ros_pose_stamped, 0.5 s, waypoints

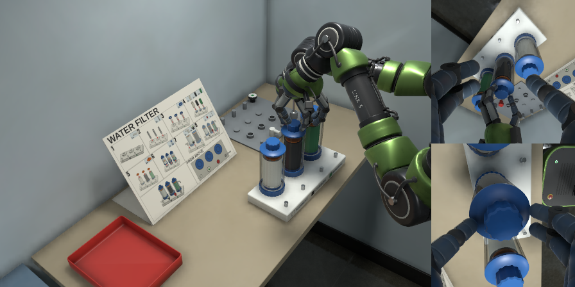R 671 -83 1024, -16 -1 -99, -98 -9 16, 55, tips 0 -37 145, 12 36 146, -12 36 146. L 547 48 1160, 10 -19 -98, 73 68 -5, 49, tips 0 34 146, 12 -33 146, -12 -32 147. Base. Camera 8 790 1774, 61 -52 -60, -68 -73 -6
right_pose: {position: {x: 0.6711, y: -0.0828, z: 1.0241}, orientation: {x: 0.737, y: -0.672, z: -0.053, w: 0.058}}
right_gripper: {position: 0.0554}
right_thumb: {thumb_x: 0.0000, thumb_y: -0.0368, thumb_z: 0.1452}
right_index: {index_x: 0.0115, index_y: 0.0357, index_z: 0.1464}
right_middle: {middle_x: -0.0115, middle_y: 0.0357, middle_z: 0.1464}
left_pose: {position: {x: 0.5466, y: 0.0482, z: 1.1604}, orientation: {x: 0.396, y: 0.912, z: -0.066, w: 0.084}}
left_gripper: {position: 0.0493}
left_thumb: {thumb_x: 0.0000, thumb_y: 0.0337, thumb_z: 0.1460}
left_index: {index_x: 0.0115, index_y: -0.0330, index_z: 0.1465}
left_middle: {middle_x: -0.0115, middle_y: -0.0324, middle_z: 0.1466}
base: {forward: 0.0000, left: 0.0000, turn_left: 0.000}

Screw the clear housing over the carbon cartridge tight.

right_pose: {position: {x: 0.6715, y: -0.0838, z: 1.0235}, orientation: {x: 0.732, y: -0.677, z: -0.054, w: 0.057}}
right_gripper: {position: 0.0456}
right_thumb: {thumb_x: 0.0000, thumb_y: -0.0318, thumb_z: 0.1452}
right_index: {index_x: 0.0115, index_y: 0.0307, index_z: 0.1464}
right_middle: {middle_x: -0.0115, middle_y: 0.0307, middle_z: 0.1464}
left_pose: {position: {x: 0.5466, y: 0.0491, z: 1.1606}, orientation: {x: 0.396, y: 0.912, z: -0.066, w: 0.084}}
left_gripper: {position: 0.0491}
left_thumb: {thumb_x: 0.0000, thumb_y: 0.0340, thumb_z: 0.1460}
left_index: {index_x: 0.0115, index_y: -0.0341, index_z: 0.1468}
left_middle: {middle_x: -0.0115, middle_y: -0.0327, middle_z: 0.1466}
base: {forward: -0.0003, left: 0.0003, turn_left: 0.000}
